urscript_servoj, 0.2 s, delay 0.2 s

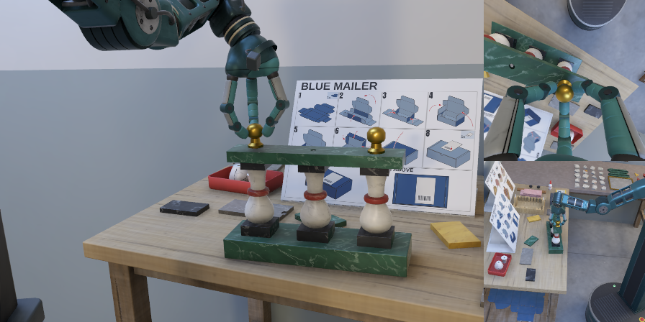R joints 27 48 55 -43 -104 -98, 513 -305 233, -6 1 -100, 50 86 -2, 28, tips 0 -23 151, 20 11 152, -19 11 151. Torso joints 825. Base. Camera -441 -268 428, 97 -1 -25, -3 -100 -6
servoj([0.4716, 0.8429, 0.9519, -0.7451, -1.8184, -1.7175])
rq_move(206)
set_thumb([0.000, -0.023, 0.151])
set_index([0.020, 0.011, 0.152])
set_middle([-0.019, 0.011, 0.151])
set_torso([0.825])
set_base([0.000, 0.000, 0.0000])

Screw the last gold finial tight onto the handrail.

servoj([0.5038, 0.6011, 1.4247, -0.4636, -1.4508, -2.5829])
rq_move(210)
set_thumb([0.000, -0.022, 0.151])
set_index([0.018, 0.010, 0.151])
set_middle([-0.019, 0.010, 0.151])
